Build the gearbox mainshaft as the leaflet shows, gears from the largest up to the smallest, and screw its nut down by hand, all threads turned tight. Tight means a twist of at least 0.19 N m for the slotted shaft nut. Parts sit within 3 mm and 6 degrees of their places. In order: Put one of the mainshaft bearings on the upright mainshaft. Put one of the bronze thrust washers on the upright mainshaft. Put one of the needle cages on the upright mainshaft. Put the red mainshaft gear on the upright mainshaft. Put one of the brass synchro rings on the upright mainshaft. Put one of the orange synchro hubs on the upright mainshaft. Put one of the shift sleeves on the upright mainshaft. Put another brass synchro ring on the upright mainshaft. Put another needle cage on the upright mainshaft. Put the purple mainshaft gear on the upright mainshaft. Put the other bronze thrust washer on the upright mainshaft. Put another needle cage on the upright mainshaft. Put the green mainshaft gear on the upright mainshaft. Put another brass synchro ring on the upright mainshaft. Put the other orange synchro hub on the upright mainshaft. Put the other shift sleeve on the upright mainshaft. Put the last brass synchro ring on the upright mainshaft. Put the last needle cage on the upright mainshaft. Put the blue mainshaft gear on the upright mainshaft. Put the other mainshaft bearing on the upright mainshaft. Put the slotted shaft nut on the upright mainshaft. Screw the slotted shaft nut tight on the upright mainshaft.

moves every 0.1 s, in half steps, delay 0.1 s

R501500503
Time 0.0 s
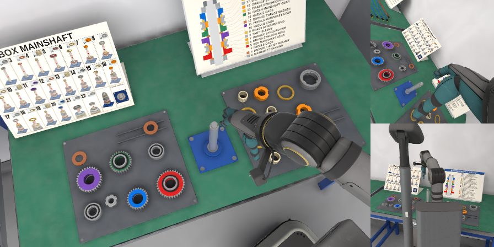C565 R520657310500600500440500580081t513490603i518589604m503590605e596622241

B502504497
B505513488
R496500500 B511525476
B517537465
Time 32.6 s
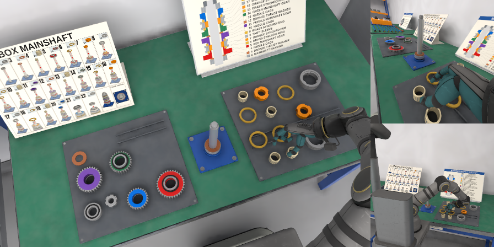C565 R561737333461581457426500567026t513512604i513566605m505537562e581650280

R485530483
R489520489
R494512496
hold
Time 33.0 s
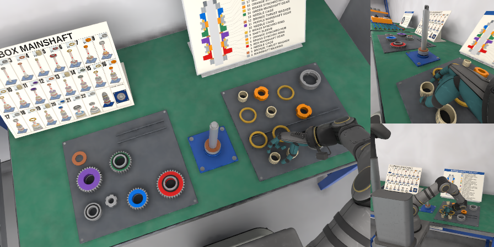C565 R558743329461582457426500567026t513512604i513566605m505537562e582651281

hold
Rt500503500i500497500
Rt500505500i500495500
Rt500505500i500495500
Rt500505500i500495500
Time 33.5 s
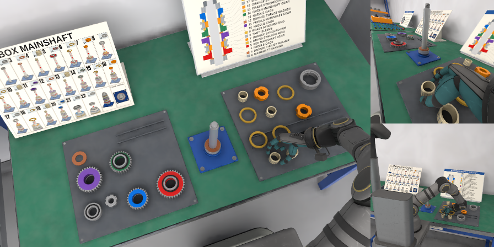C565 R558744329461582457426500567024t513514604i513564605m505537562e582652281

Rt500504500i500495500
Rt500504500i500495500
Rt500501500i500498500
Rt500505499i500495499m500500499
Rt500508498i501492498m500500497
hold
Rt500509498i501491498m500500497
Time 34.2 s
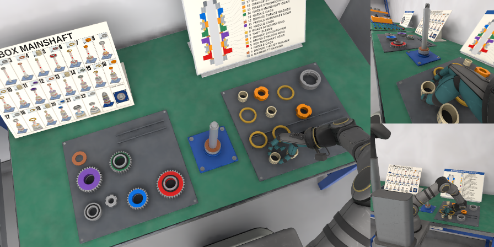C565 R558744329461582457426500567017t513519604i513559605m505537561e582652281

Rt501509498m500500497
hold
Rm500500497
R498496500
R496482500
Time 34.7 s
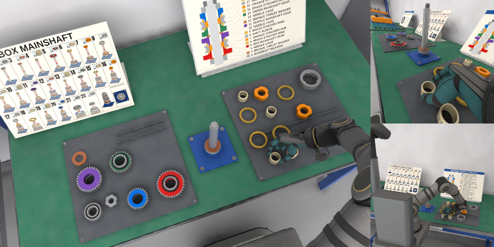C565 R558744329461582457426500567016t513519604i513559605m505537557e582652281

R492466502m500500498
R484448503
R472432507500502500500
R453418510498506500500m500501498
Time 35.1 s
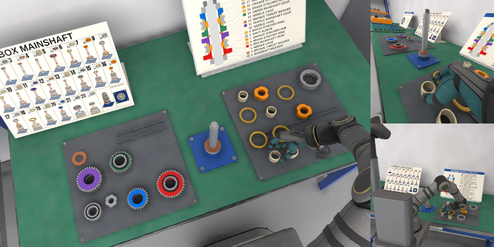C565 R557739329461582457426500567016t513519604i512559605m505537555e581648279

R437408513498510500500
R427402514500514502500
R423398514500516502500
R421398514500516502500
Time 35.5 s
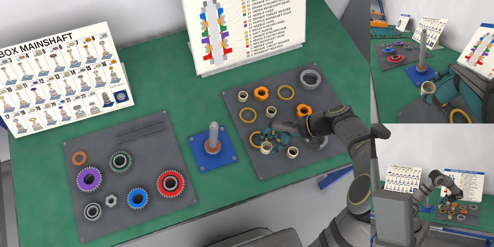C565 R547723332459582459430500571017t513519604i512559605m505538553e573638274

R421398514500516500500
R421400516500518500500
R419402516500516500500
R411418518500516502500
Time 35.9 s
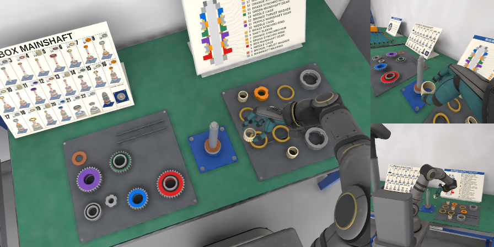C565 R532704334455582464437500578017t513519604i512559605m505538553e562629265

R403438519500512502500
R411468520500510502500
R425490516
R455500510
